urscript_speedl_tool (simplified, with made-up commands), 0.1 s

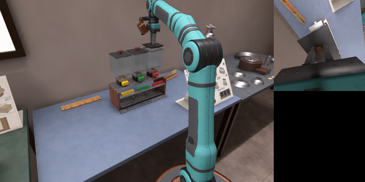R 106 261 1110, 0 100 0, 29 0 -96, 26. Base. Camera 668, 0 50 86, 100 1 0

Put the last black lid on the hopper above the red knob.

speedl(in_tool([-0.006, -0.002, 0.027, 0.07, -0.18, 0.00]), a=5)
rq_move(255)
set_base([0.000, 0.000, 0.00])
